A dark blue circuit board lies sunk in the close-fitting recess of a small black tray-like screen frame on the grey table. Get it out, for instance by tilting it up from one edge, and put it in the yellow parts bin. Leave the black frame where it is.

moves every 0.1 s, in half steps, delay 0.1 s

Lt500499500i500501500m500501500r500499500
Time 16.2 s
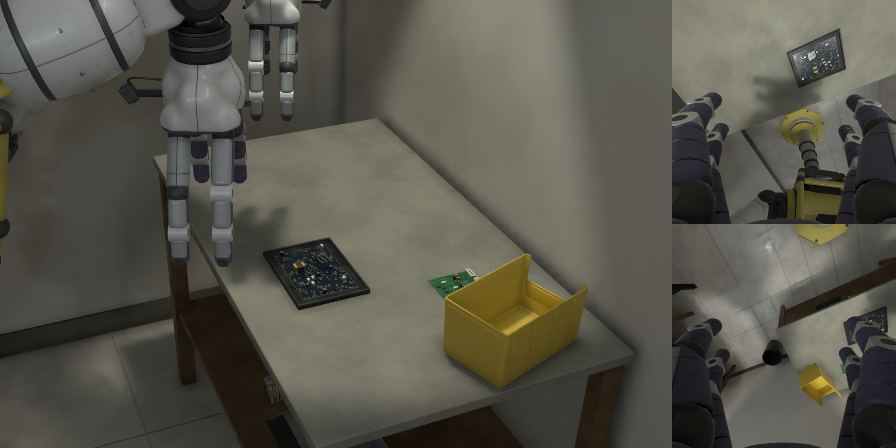C531 R457668546500600500499500600202t529383735i529616735m471616735r471384735e351627514 L470683695500600500501500400202t529617735i529383735m471383735r471617735e377632760

L503502495500504500500t500488500i500512500m500512500r500488500
L507506486500510500500e517512497
L514512475500518500500t500490500i500511500m500511500r500489500e534524494
L522518468500524500500t500494500i500511500m500511500r500489500e539526487
L526526459500530500500t500495500i500511500m500511500r500489500
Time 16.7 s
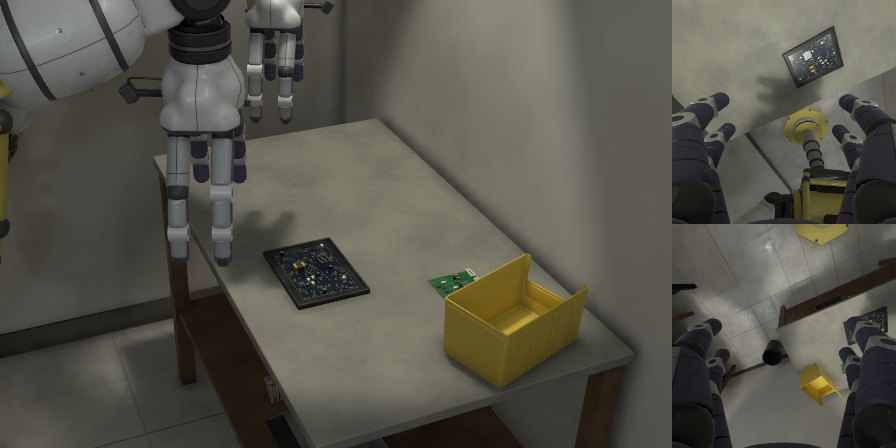C531 R457668546500600500499500600202t529383735i529616735m471616735r471384735e351627514 L472684692500600500491500400181t529604735i529397735m471397735r471603735e380634760

L528532449500534500500t500494500i500511500m500511500r500489500
L530540446500536500500t500493500i500511500m500511500r500489500
L532546445500538500500t500492500i500511500m500511500r500489500
L533554443500538500500t500492500i500511500m500511500r500489500
L533558443500536500500t500492500i500511500m500511500r500489500e535524463
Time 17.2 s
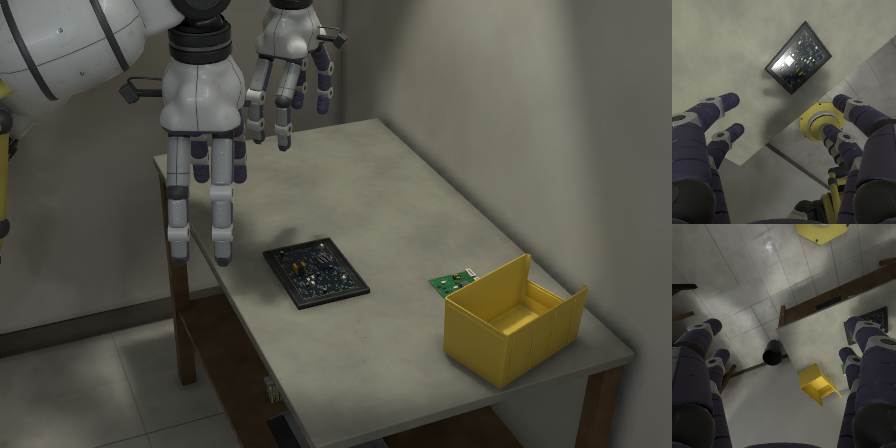C531 R457668546500600500499500600202t529383735i529616735m471616735r471384735e351627514 L480695678499600500458500409152t529592735i529415735m471415735r471585735e391641751

L532566445499536497500t500492500i500511500m500511500r500489500e533524467
L533572443499538497500t500491500i500511500m500511500r500489500e536530470
L532580445499536497500t500491500i500511500m500512500r500488500e539536474
L532588445498536499500t500490500i500510500m500510500r500490500e539540474
L530592450498534499500t500490500i500505500m500505500r500495500e536544479
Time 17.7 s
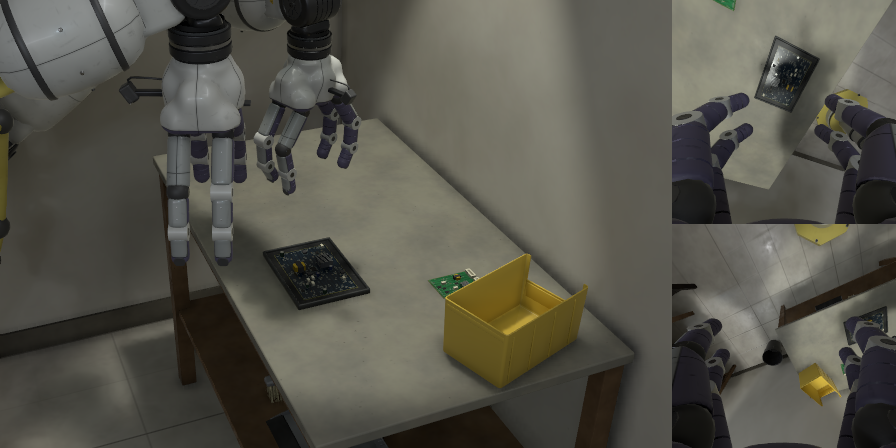C531 R457668546500600500499500600202t529383735i529616735m471616735r471384735e351627514 L488714663499600502429500429122t529579735i529431735m471431735r471569735e402649740

L528596454497532496500t500490500i500504500m500503500r500497500e534542483
L524602458499530497500t500490500e531542486
L520604463499528497500t500498499i500508499m500508499r500492499e530544492
L518600471499524497500t500489498i500521497m500522497r500478497e526542497
L512594479496518498500t500495499i500506499m500506499r500494499e522540504
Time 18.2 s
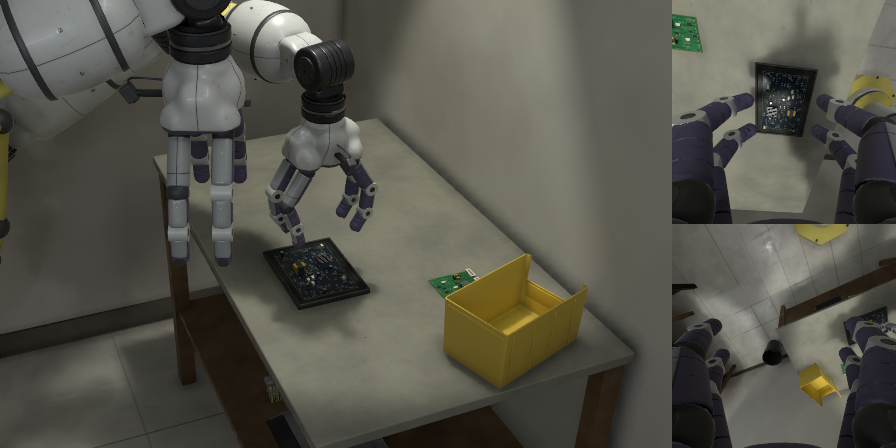C531 R457668545500600500499500600202t529383735i529616735m471616735r471384735e351627514 L495740651499600502412500453101t529567734i529439734m471439734r471561734e412661733

L508582488496512498500t500498501i500493501m500493501r500507501e516530508
L504570495e512526512
L502554496
L501540498t500501500
L502520501
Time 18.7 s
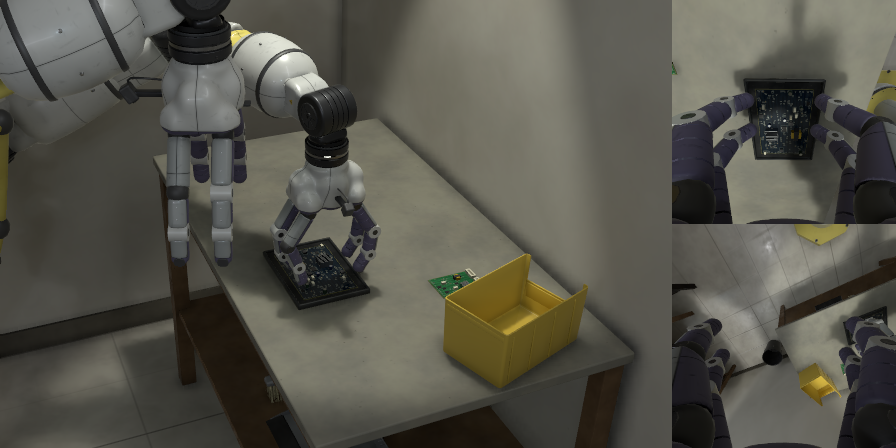C531 R457669546500600500499500600202t529383735i529616735m471616735r471384735e351628514 L497760648499600501408500460101t529563735i529437735m471437735r471563735e417670733

hold
hold
hold
L500502500
L500506500
L500510500
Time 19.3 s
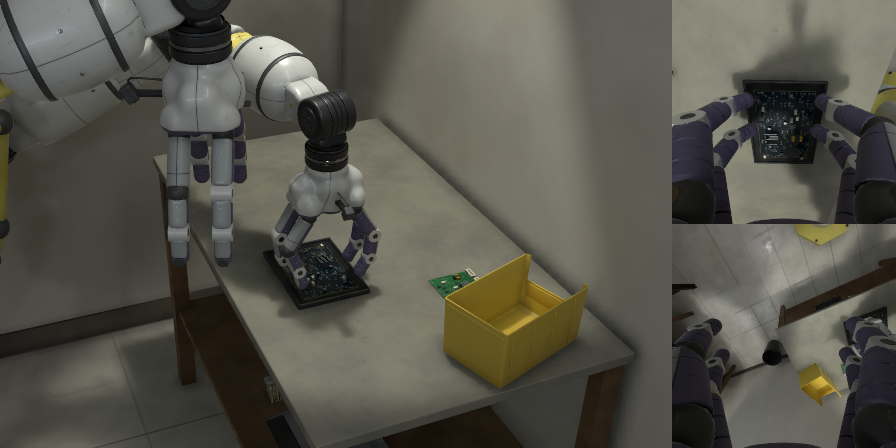C531 R457668546500600500499500600202t529383735i529616735m471616735r471384735e351628514 L497761648500600501409500460101t529564735i529437735m471437735r471563735e417671734

L497512501
L497510501
L500510500
L500510500
L500512500
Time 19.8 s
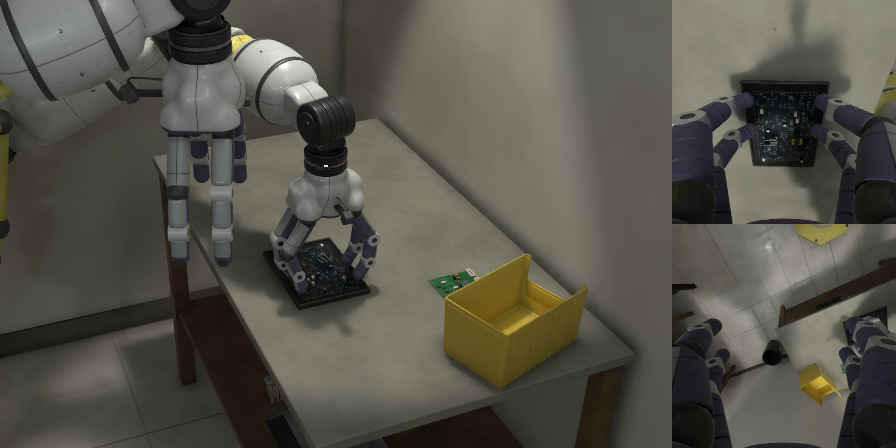C531 R457668546500600500499500600202t529383735i529616735m471616735r471384735e351628514 L497764648500600501409500460101t529564735i529437735m471437735r471563735e418672735

L500510500
L500510500
L500512500
L500512500
L500510500
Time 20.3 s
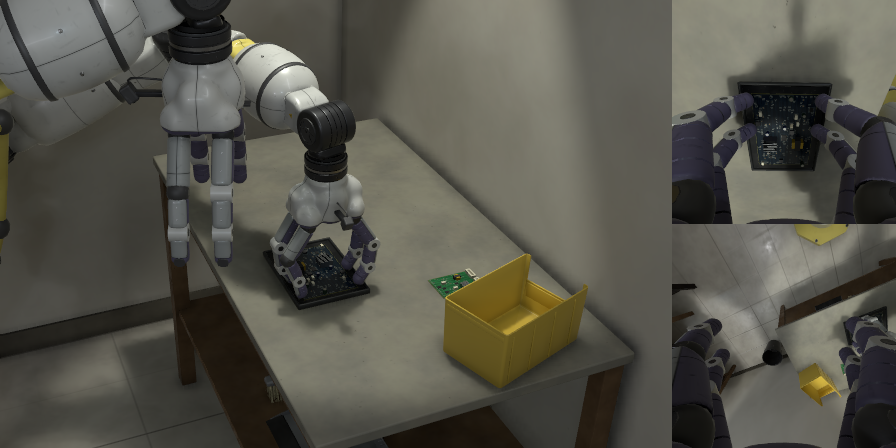C531 R457668546500600500499500600202t529383735i529616735m471616735r471384735e351628514 L497767648500600501409500460101t529564735i529437735m471437735r471563735e418673735

L500500500
hold
hold
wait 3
Lt500495500i500505500m500505500r500495500
Lt500488500i500512500m500512500r500488500
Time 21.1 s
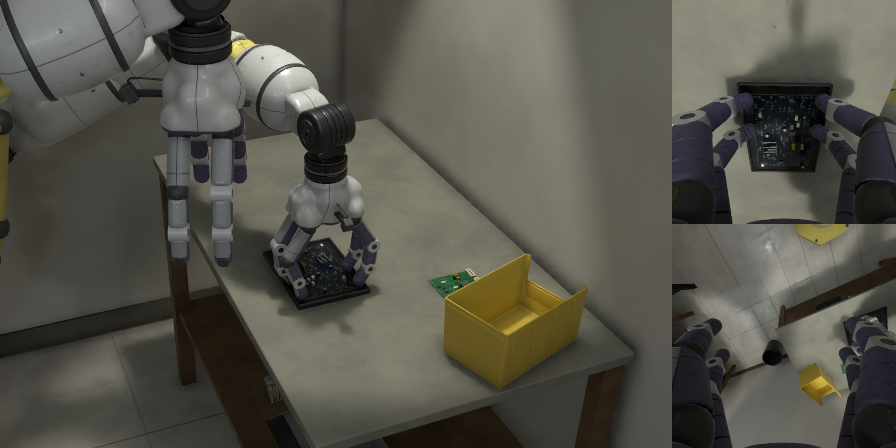C531 R457668546500600500499500600202t529383735i529616735m471616735r471384735e351628514 L497767648500600501409500460102t529564735i529436735m471437735r471564735e418674735

L500504500t500488500i500512500r500488500
Lt500489500i500512500m500498500r500499500
Lt500497499i500507499m500506499r500493499
Lt500492498i500514498m500514498r500485498
Lt500488497i500522496m500521497r500478496
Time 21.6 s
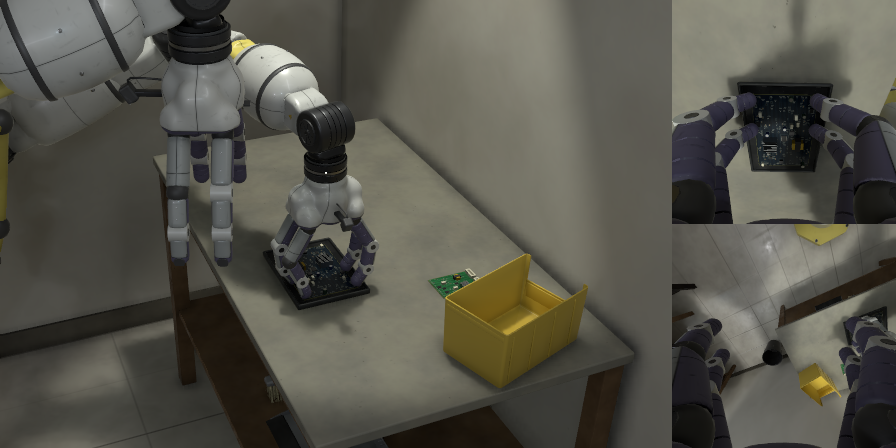C531 R457668546500600500499500600202t529383735i529616735m471616735r471384735e351628514 L497767648500600501409500460088t529555735i529441735m471441735r471560735e418673735

Lm500520497
hold
L500504500
hold
L500500500500500500500
L500496500
L500488500
L500474500
L503460499498498499500
L508444497493496497500
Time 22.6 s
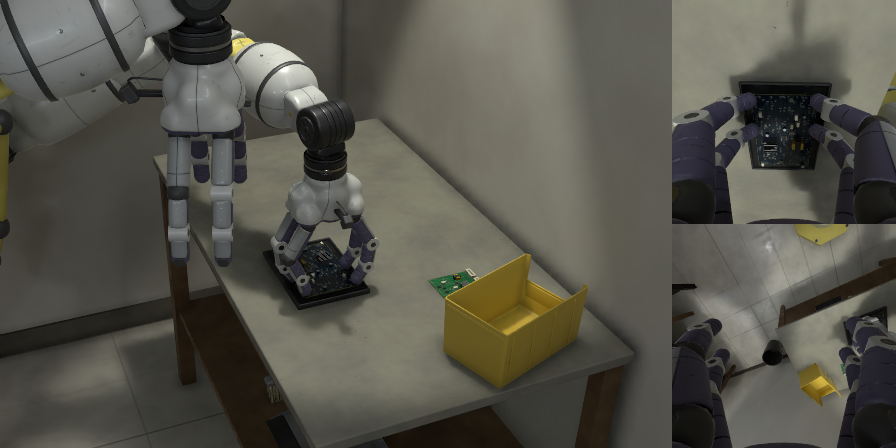C531 R457668546500600500499500600202t529383735i529616735m471616735r471384735e351628514 L497765648500600501409501460088t529555735i529441735m471441735r471560735e418673735

L513430495489494495500
L522416490484492492500e484476519
L533406482478490490500e482474520
L544404476475488488500e485480517
L554414474475488486500e492492512
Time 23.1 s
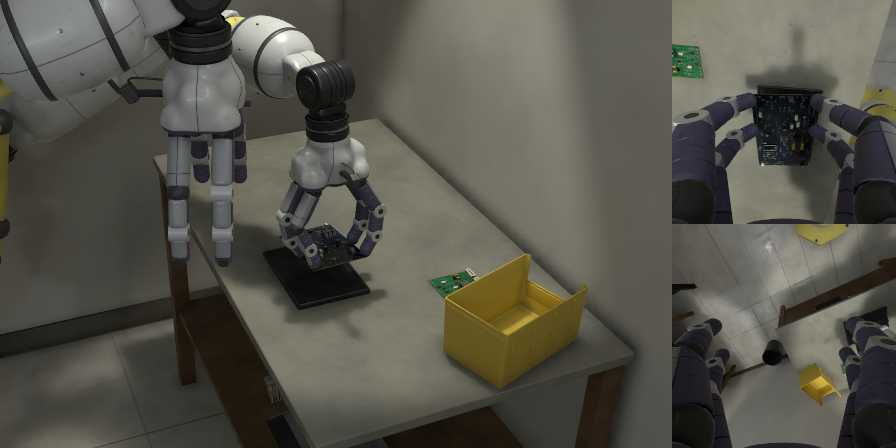C531 R457668545500600500499500600202t529383735i529616735m471616735r471384735e351627514 L502745645507599489411501454088t529555735i529441735m471441735r471560735e414667739

L561422469475488486500e496496505
L565428464475488484500e497496501
L574430460474488481500
L577438459476486480500
L579446458476486480500
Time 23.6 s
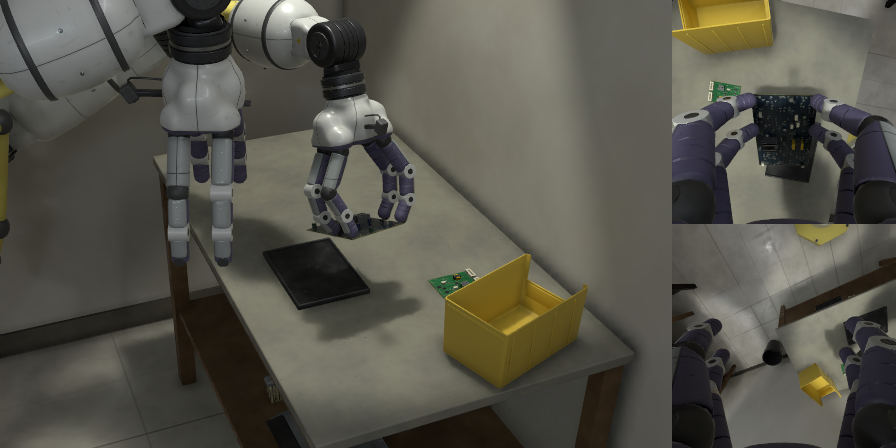C531 R457668546500600500499500600202t529383735i529616735m471616735r471384735e352628514 L519724636520593468417499444088t529555735i529441735m471441735r471560735e414666739

L581450454476488480500
L583456455479488479500
L587462450479486479500e509512471
L588466448477486478500e510512469
L590470449480488477500
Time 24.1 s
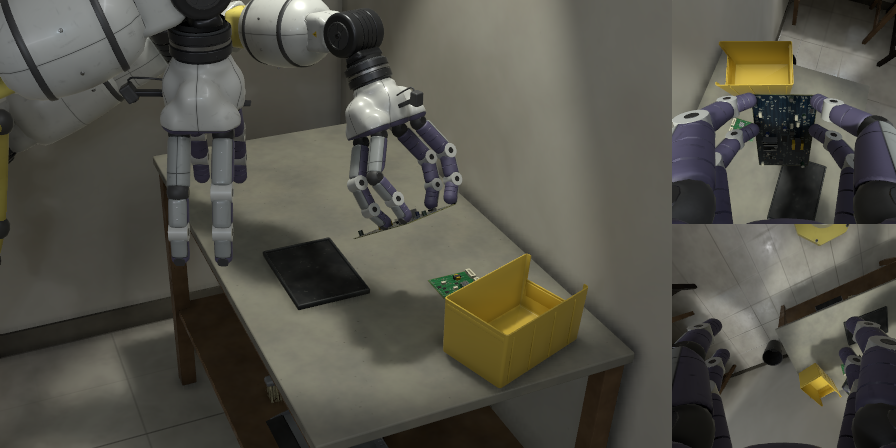C531 R457668546500600500499500600202t529383735i529616735m471616735r471384735e352628514 L541710623538581454424499435088t529555735i529441735m471441735r471560735e417670729

L590474449481488475500
L591478447481486475500
L593486448482486476500
L594490445482486476500
L586500448483488479500
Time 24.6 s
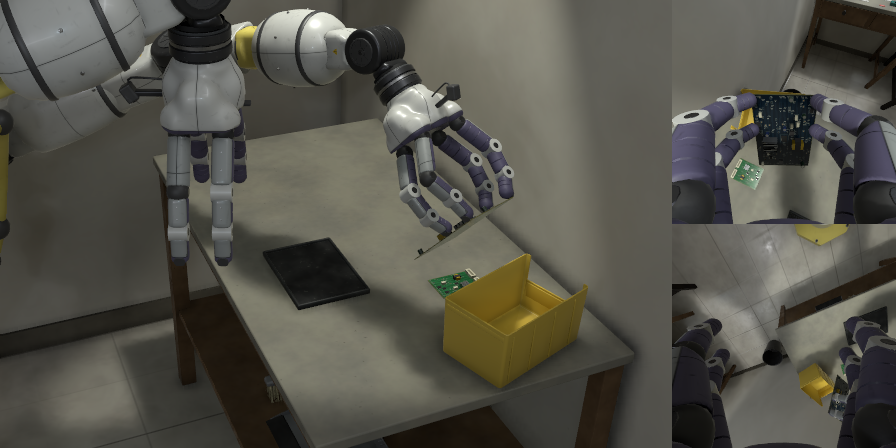C531 R457668546500600500499500600202t529383735i529616735m471616735r471384735e352628514 L566703609555564446431499428088t529555735i529441735m471441735r471560735e422678713

L573504457485488480500
L559506468489490482500
L542508476493492486500
L524504487496494489500
L510502493
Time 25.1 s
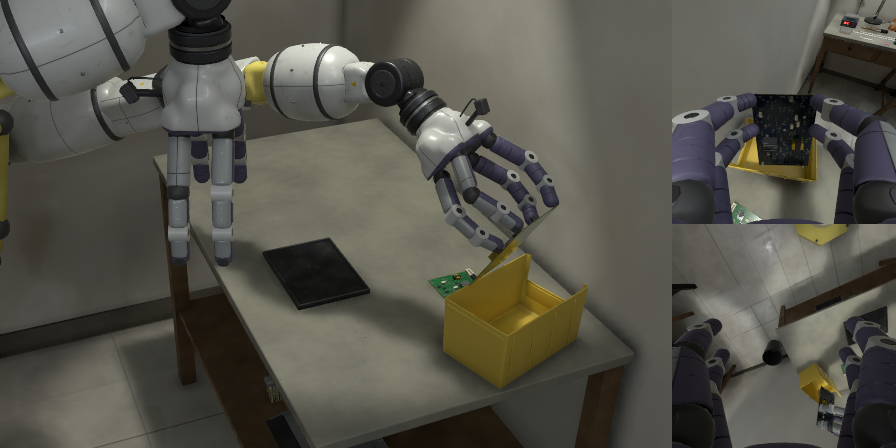C531 R457669546500600500499500600202t529383735i529616735m471616735r471384735e352628514 L583703599566551444436499423088t529555735i529441735m471441735r471560735e424689695

hold
hold
hold
hold
L501514503
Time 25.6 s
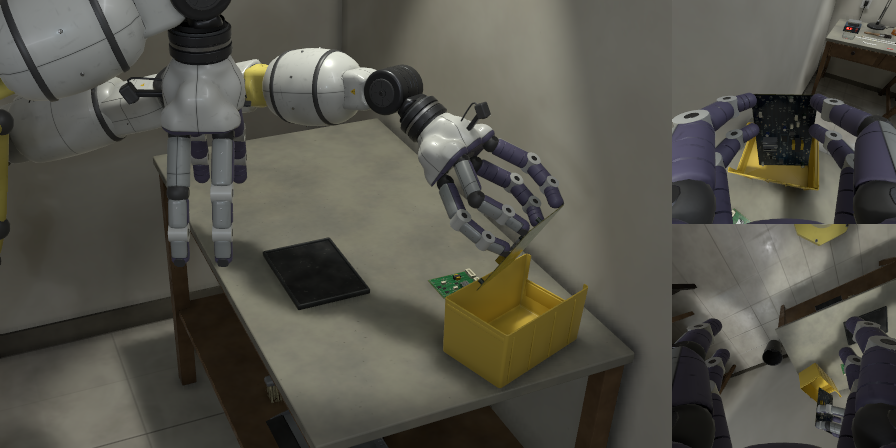C531 R457669545500600500499500600202t529383735i529616735m471616735r471384735e352628514 L585703598568548445437500422088t529555735i529441735m471441735r471560735e425689696

L501530503501502503500
L503552504503502504500
L503566504505504504500
L504572506505504504500
L506572507503504504500
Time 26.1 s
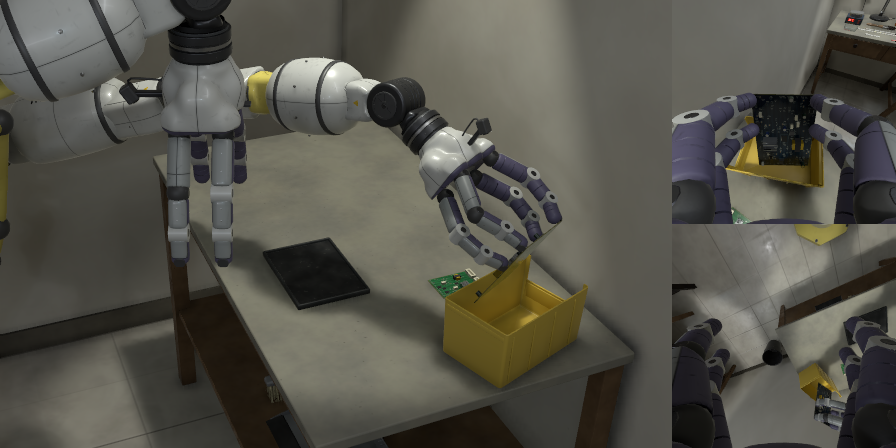C531 R457669545500600500499500600202t529383735i529616735m471616735r471384735e352628514 L585713599566551445436500423088t529555735i529441735m471441735r471560735e426693698

L506570507503502504500
L505568509505502504500
L504562506505502504500
L504552506503502504500
L503540504
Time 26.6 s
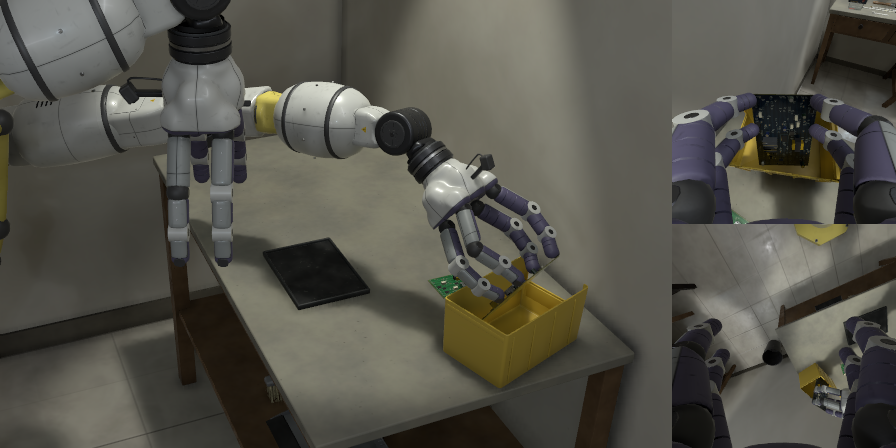C531 R457668545500600500499500600202t529383735i529616735m471616735r471384735e351628514 L587732601563555445434501425088t529555735i529441735m471441735r471560735e428701699

L501528503502502501500
L499522502
L501516503502500501500
hold
L500500500502500501500
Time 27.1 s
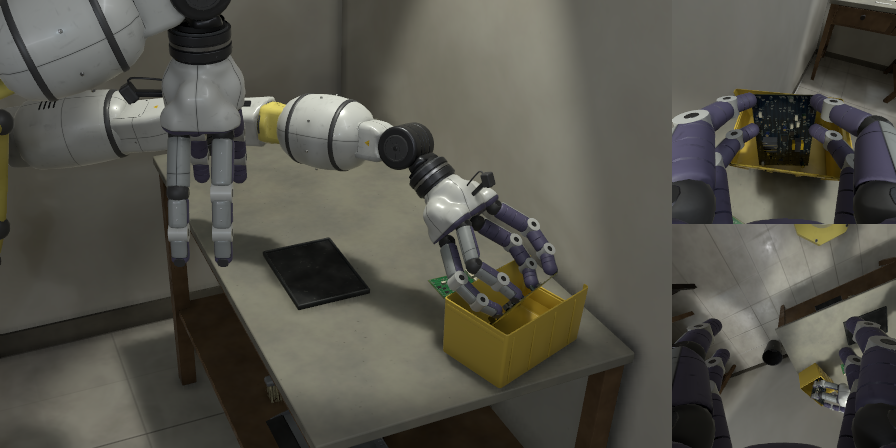C531 R457669546500600500499500600202t529383735i529616735m471616735r471384735e351628514 L587740602562556445433501426088t529555735i529441735m471441735r471560735e429705699

hold
hold
Li500521496
Lt500493498i500514497m500514498r500485497
Lt500503500i500502499m500502500r500497499
Lt500509500i500494499m500494500r500505499
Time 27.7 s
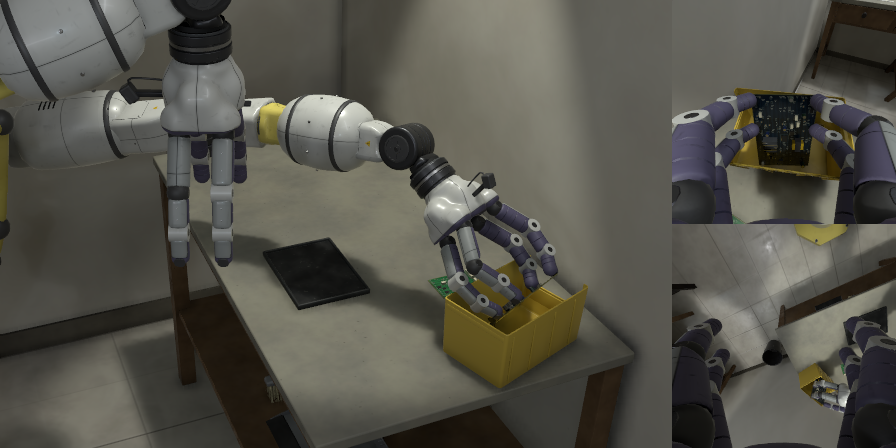C531 R457669546500600500499500600202t529383735i529616735m471616735r471384735e352628514 L587740602562557445433501426088t529556735i529441735m471441735r471560735e429705698

Lt500511500i500492500m500492500r500506500
Li500492500
Lt500503500i500496500r500503500
Li500499500m500499500
L500500500
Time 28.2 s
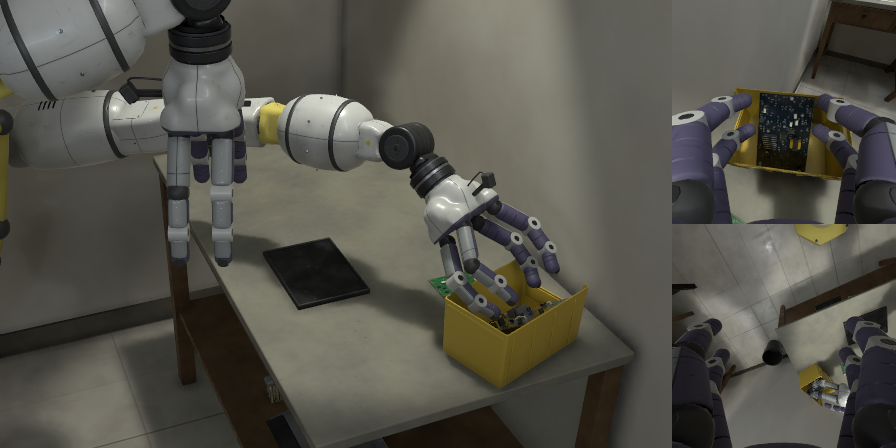C531 R457669546500600500499500600202t529383735i529616735m471616735r471384735e352628514 L587740602562557445433501426107t529566734i529434735m471434735r471566735e429705698

L498492499
L498484499498500499500
L497468496498498499500e495478502
L497454496496498498500e496470500
L494432493497498496500
L493418492497496496500
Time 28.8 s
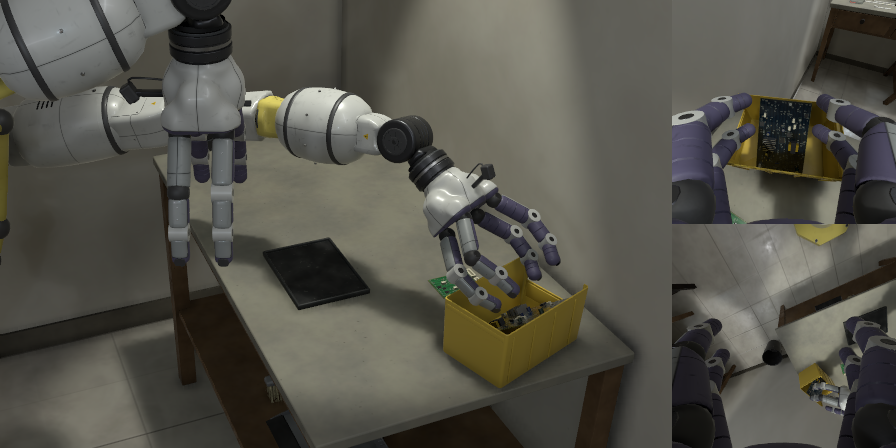C531 R457668546500600500499500600202t529383735i529616735m471616735r471384735e352628514 L587734601563555445434501425107t529566734i529434735m471434735r471566734e428701698

L492412489495496496500
L492412489495496496500
L494422493495496496500
L494432493
L496450494496498498500
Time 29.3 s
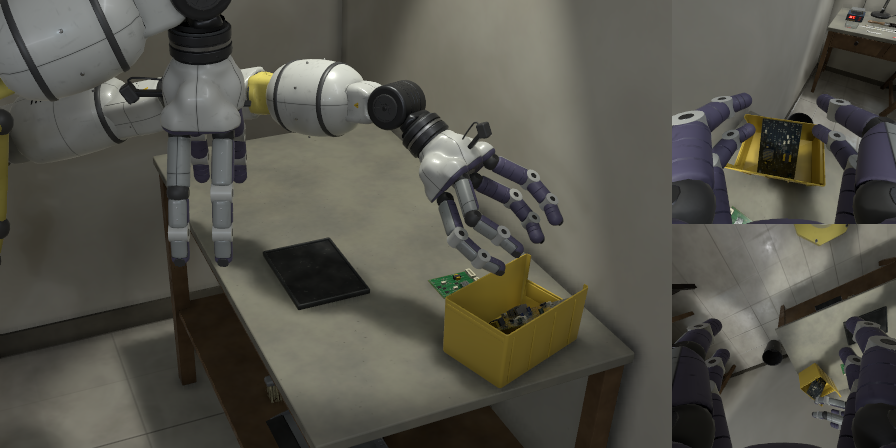C531 R457669546500600500499500600202t529383735i529616735m471616735r471384735e352628514 L585711599567551445437500423107t529566734i529434735m471434735r471566734e425691698

L499466497
L501484498499500497500
hold
hold
hold
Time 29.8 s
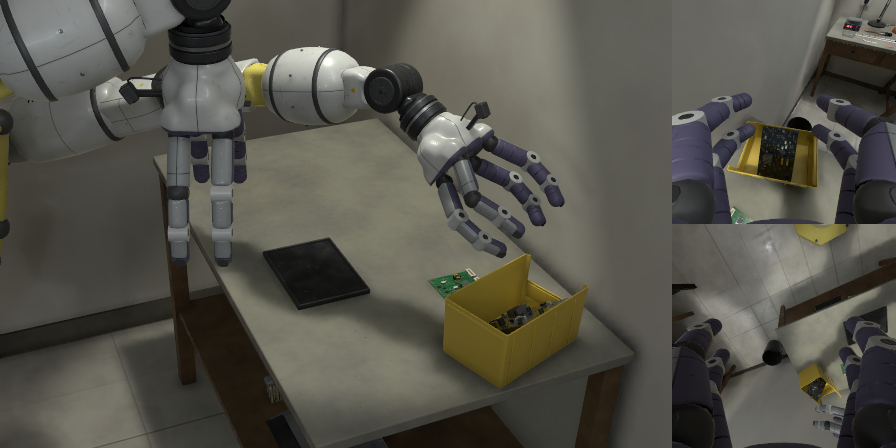C531 R457669546500600500499500600202t529383735i529616735m471616735r471384735e352628514 L584703598568549445437500422107t529566734i529434735m471434735r471566734e424688695

hold
hold
hold
hold
hold
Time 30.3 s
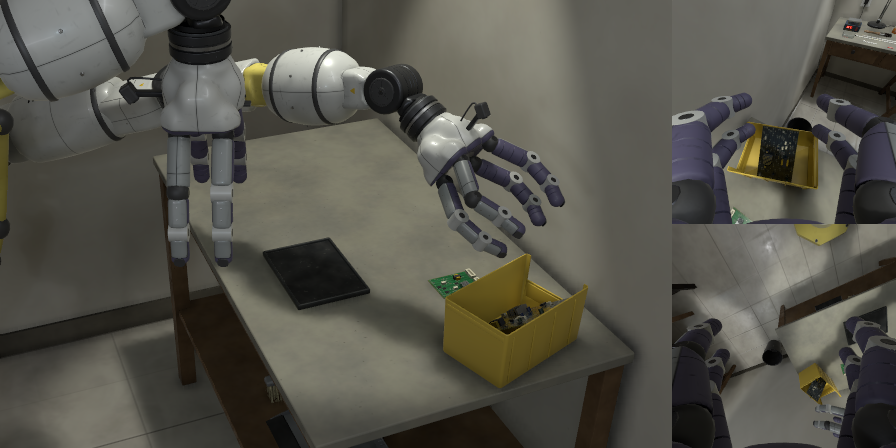C531 R457668546500600500499500600202t529383735i529616735m471616735r471384735e351628514 L584703598568549445437500422107t529566734i529434735m471434735r471566734e424688696

hold
hold
hold
hold
hold
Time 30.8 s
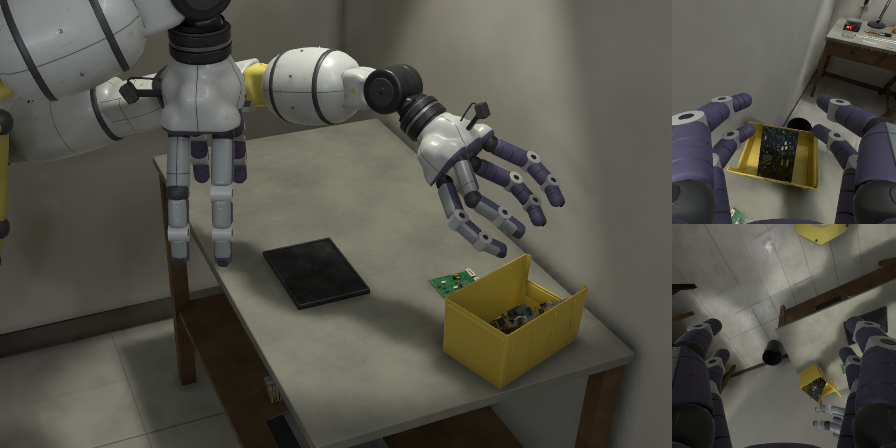C531 R457668546500600500499500600202t529383735i529616735m471616735r471384735e351628514 L584703598568549445437500422107t529566734i529434735m471434735r471566734e424688696

done
